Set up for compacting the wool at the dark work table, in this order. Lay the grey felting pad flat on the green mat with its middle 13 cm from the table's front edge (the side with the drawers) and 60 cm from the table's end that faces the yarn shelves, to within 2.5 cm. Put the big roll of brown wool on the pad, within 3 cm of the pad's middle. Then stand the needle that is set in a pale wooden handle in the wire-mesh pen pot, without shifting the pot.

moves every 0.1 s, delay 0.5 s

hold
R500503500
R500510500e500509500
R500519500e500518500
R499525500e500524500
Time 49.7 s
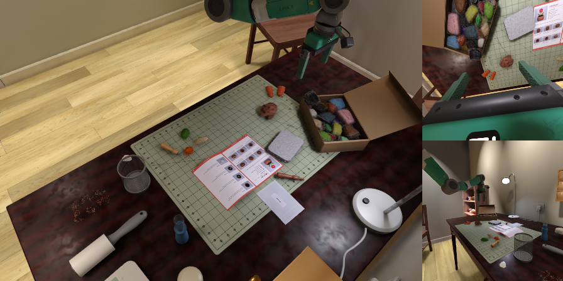C552 R578641437500600500423500437110e509610481

R500522500e500523500
R500518500e501521499
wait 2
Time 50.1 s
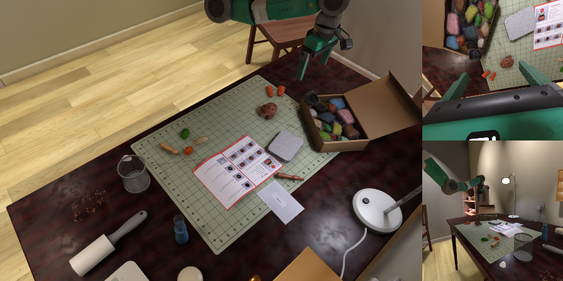C552 R579643437500600500423500437110e509611481

hold
R500501500
hold
hold
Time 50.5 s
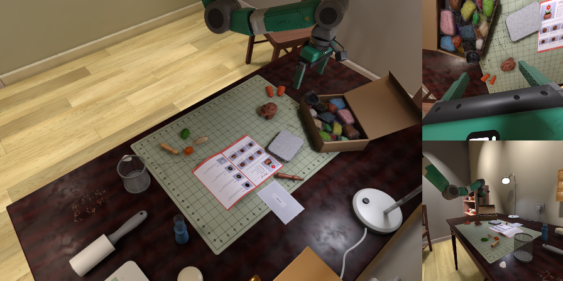C552 R578652437500600500423500437110e509622481

R499503497500503500500
R497506494499507500500
R495510489498512500500
R494513486498516500500
R494516483498519500500
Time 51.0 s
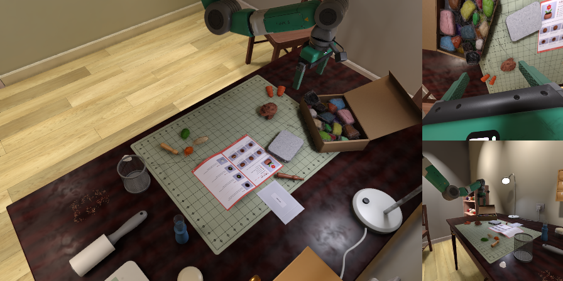C552 R578652437500600500423500437110e509621481

R493517482498520500500
R492518482498520500500
R492517481497520500500
R492517481497521500500
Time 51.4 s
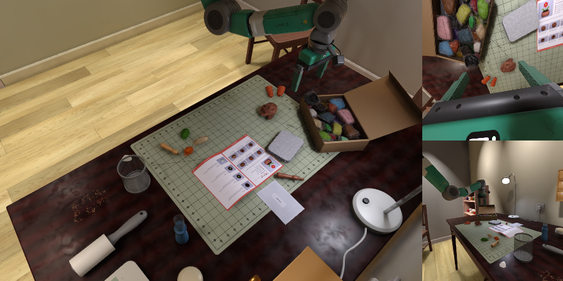C552 R577654434500600499417499444110e509622481

R492517481497521500500
R492517481497521500500
R492517481497520500500
R493517482497520500500
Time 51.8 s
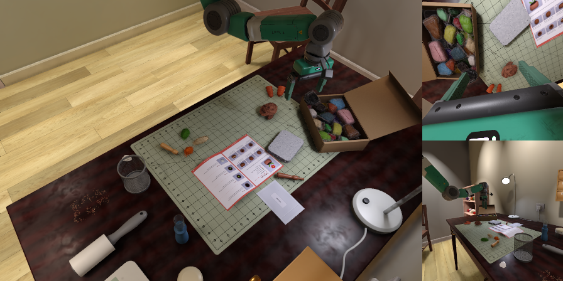C552 R575661427499600497405498468110e508622481

R492517482497521500500
R492517482497521500500
R492517481497521500500
R492517481498520499500
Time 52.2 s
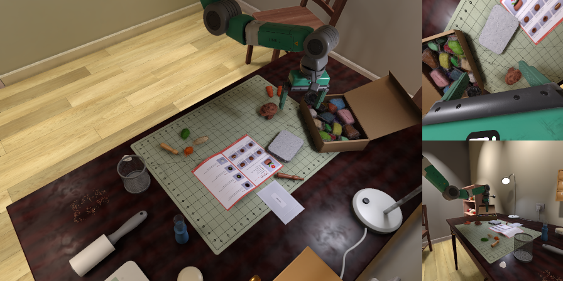C552 R571668419497600493400497500110e509621480

R493517482497520500500
R493515484497518500500
R495513487498515500500
R495509489499512500500
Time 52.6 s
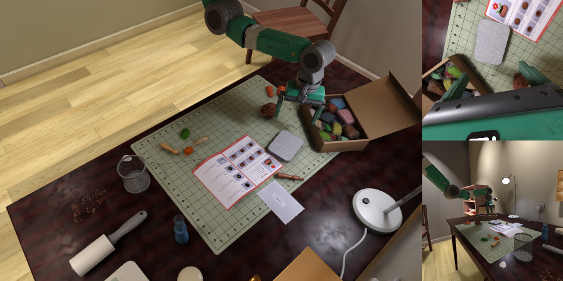C552 R568675412495599491404497526110e510620478

R497506492499508500500
hold
R499502499
hold
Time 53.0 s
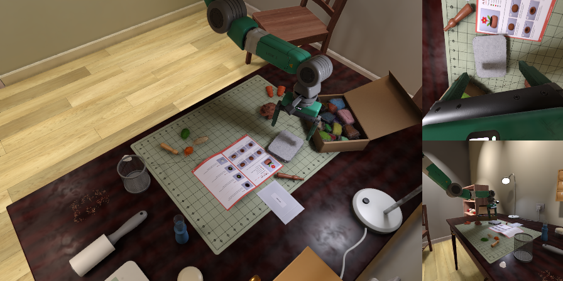C552 R565682405492599490414499552110e512616475

hold
hold
R500507500
R499516499500501500500
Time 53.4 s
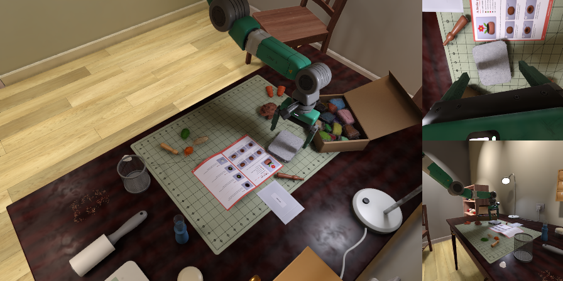C552 R564684402491599489422500562110e513613473

R499524498
R499526497
R499523498
R499517499
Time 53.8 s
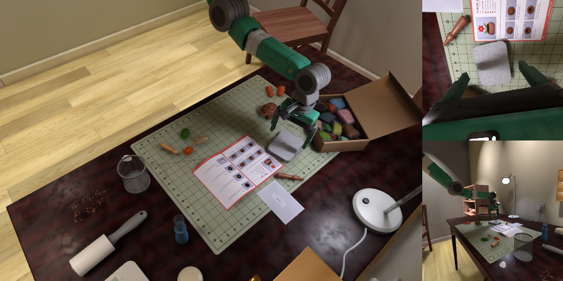C552 R564685402491599489421500562110e513614473

R499509499
hold
hold
R500500500500501500468
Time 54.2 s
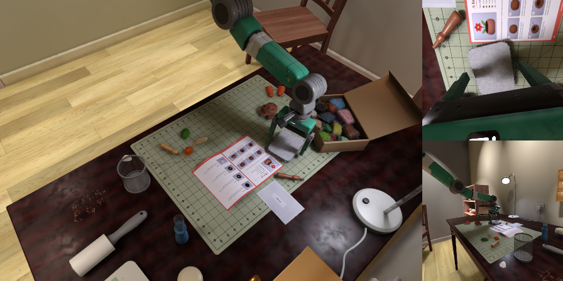C552 R563694401491599490422499563110e515610471

hold
hold
hold
R500499500
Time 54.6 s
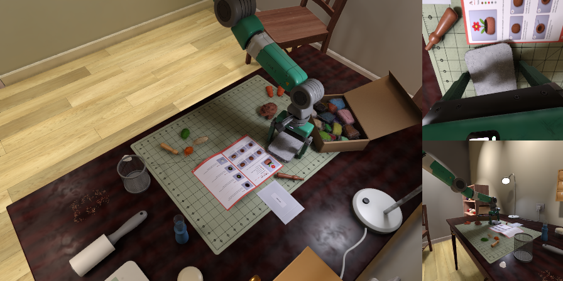C552 R563698401491599489422500563110e517607469

R500493500
R499486501
R499480502
R498478502
R499479501
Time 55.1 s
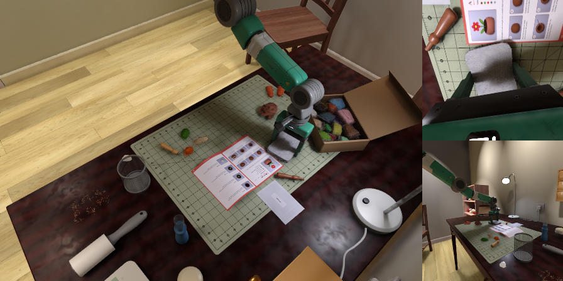C552 R563698401491599489423500563081e517607468

R499485501
R500492501
hold
hold
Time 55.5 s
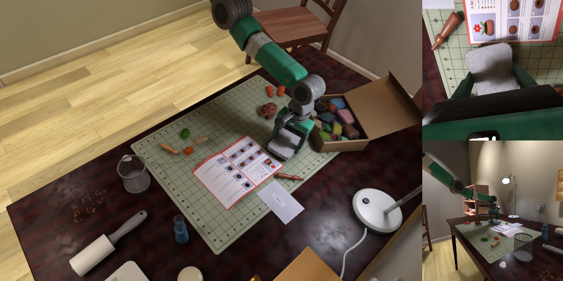C552 R563693401491599489423500563080e515611471

hold
R495500505500497500500
R489500510500493500500
R482501518500490500500
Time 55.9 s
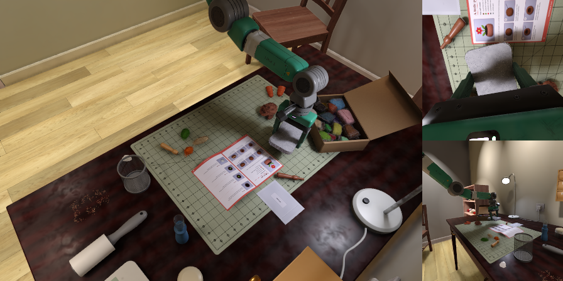C552 R563686401491599489422500563080e513614473

R478501523500487500500
R472501529500484500500
R468501533500482500500
R467501533500482500500
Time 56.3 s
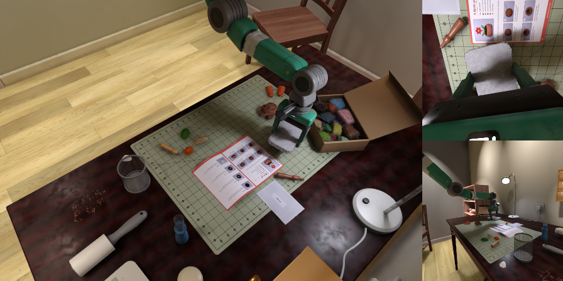C552 R561686403491599489421500561080e512615474

R468501534500482500500
R468501533500481501500
R467501534501481501500
R467501534501481501500
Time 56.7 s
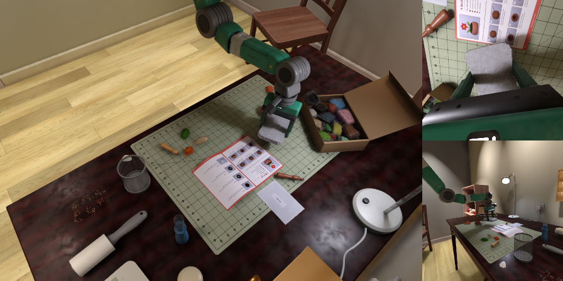C552 R552686412494599487411500545080e502627484

R468502533500482500500
R471506531500483500500
R474511527500485501500
R482518519500490501500
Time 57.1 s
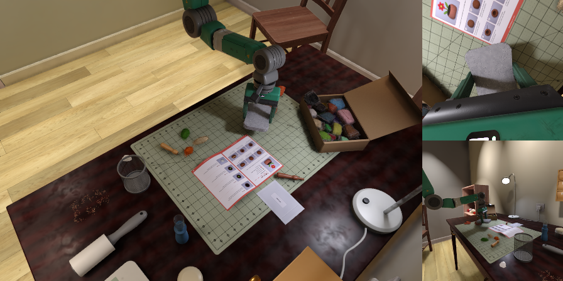C552 R537686427498599486401500517080e486638504

R490522510500495500500
R496521504501498500500
R498517501501499500526
R500510500
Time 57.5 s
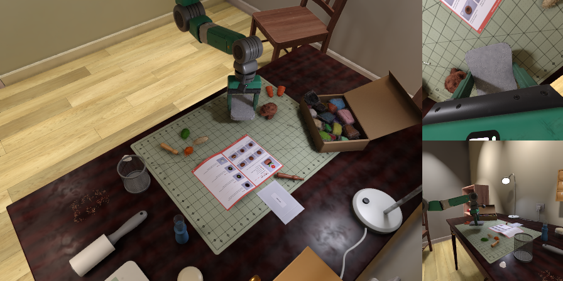C552 R525688440501599486400500493080e477640520

hold
hold
hold
hold
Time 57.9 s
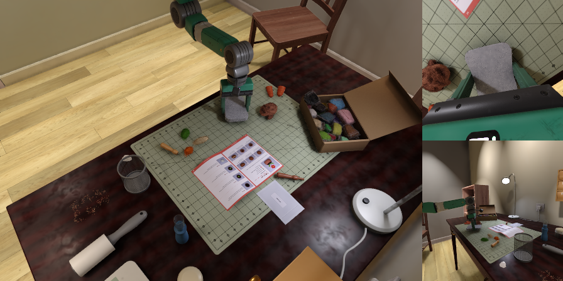C552 R522696443502599486401500488080e475640524

R500491500
R501481500
R507470500500497500500
R516466500500493500500
R530473499500487500500
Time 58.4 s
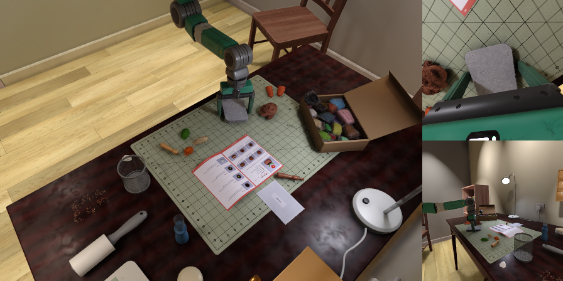C552 R522697443502599487401500488106e475640524

R540485499500483500500
R545495499500481500500
R545498500500481500500
R541500500500482500500
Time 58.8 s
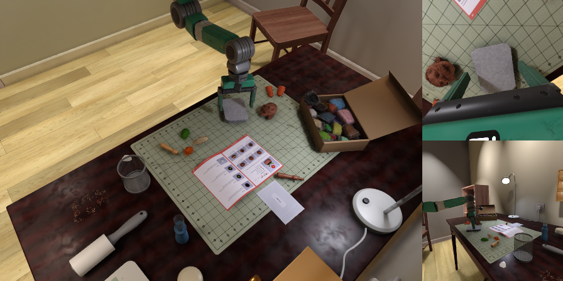C552 R525687443503599486401500483106e476640522

R535500500500485500500
R525500500500489500500
R518499499500492499500
R509499500
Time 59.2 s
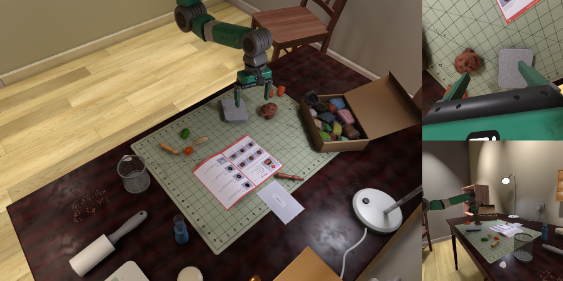C552 R542683443505599487409500460106e482640514

R503500500
R500500501500500500500
hold
R500500500
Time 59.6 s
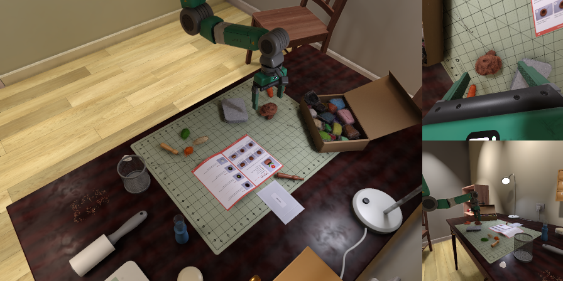C552 R553683443507599488417500445106e486638508

R500505500
R501513500
R502521501
R503528501
R502527502
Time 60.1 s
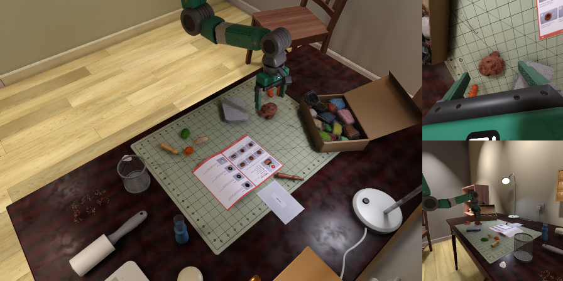C552 R554683443508599488417500444106e487638508

R502522501
R501514501
R501506500
hold
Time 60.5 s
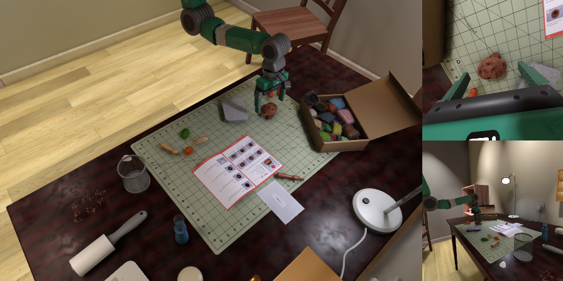C552 R554689443508599489417500444106e487638508

hold
R500500500500500500460
R500500500500500500460
R500500500500500500460
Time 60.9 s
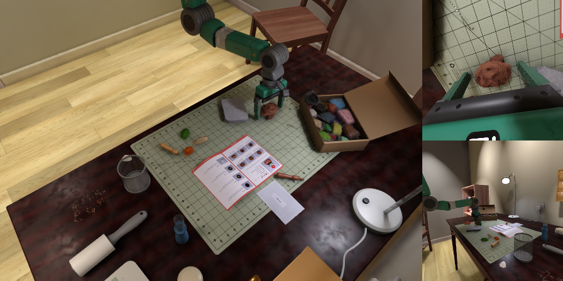C552 R555697443508599489417500444106e487638508

R500500500500500500475
hold
hold
R500496500
R499490500
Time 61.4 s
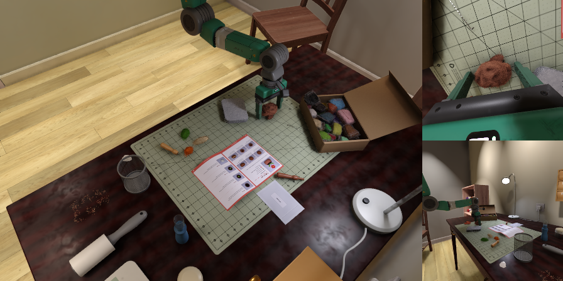C552 R555697443508599489417500444081e487638508

R498484500
R497479500
R497480500
R498483500
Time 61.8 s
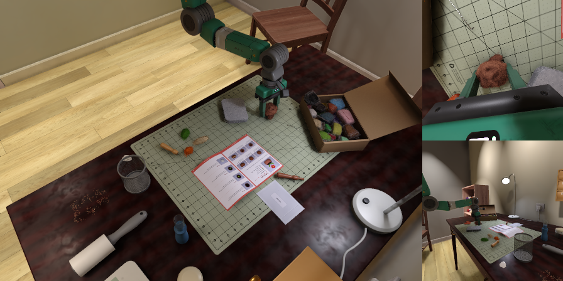C552 R555697443508599489417500444056e487638508

R499490500
R500495499
hold
hold
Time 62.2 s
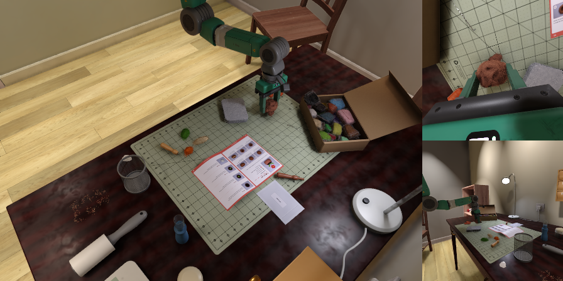C552 R554689443508599488417500444056e486638509

hold
R491500501500497500500
R480499501500494500500
R466499502500491500500
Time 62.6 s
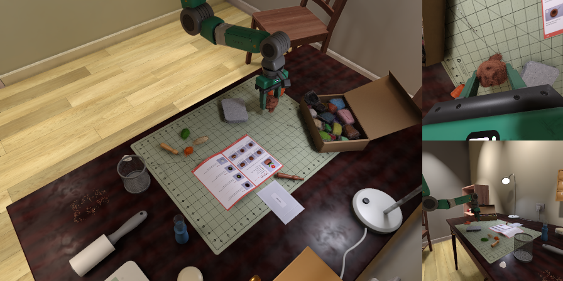C552 R554687443508599488417500444056e486638509

R459499502500489500500
R450499502500487500500
R447500502500486500500
R453505502500487501500
R464510502500489501500
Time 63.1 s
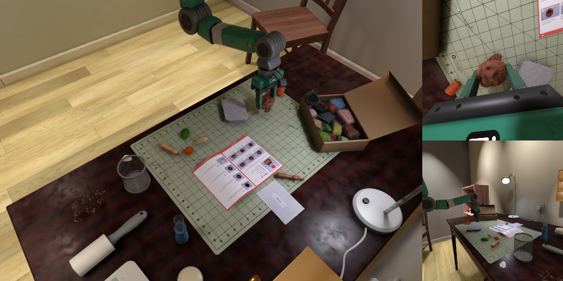C552 R549686443509599489420500439056e484639511

R479515501
R490516500500498500538
R498511500
hold
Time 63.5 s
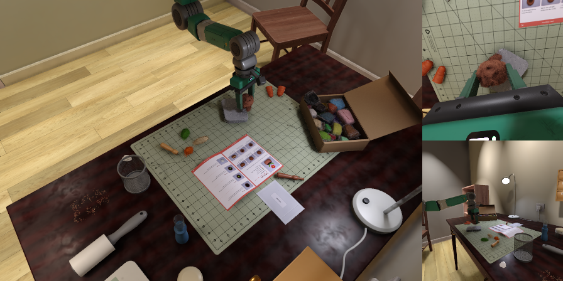C552 R529686444511599491433500426056e477640520

hold
hold
hold
R500490500
